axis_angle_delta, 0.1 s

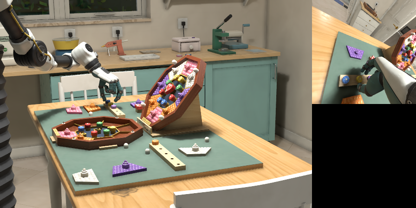R 547 -337 841, 0 0 -100, 18 -98 0, 34, tips 15 22 125, 24 71 126, 6 72 125, -10 41 66, -21 39 59. Base. Camera -1384 -1283 1331, 91 35 -24, 35 -94 -2

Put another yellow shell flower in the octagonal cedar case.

position: 0.0 0.0 -1.2; gripper: 2.4; thumb: 0.0 0.5 0.0; index: 0.0 -0.6 0.0; middle: 0.0 -0.5 0.0; ring: 0.0 0.0 -0.1; little: 0.0 0.0 0.0
base: 0.0 0.0 0.0
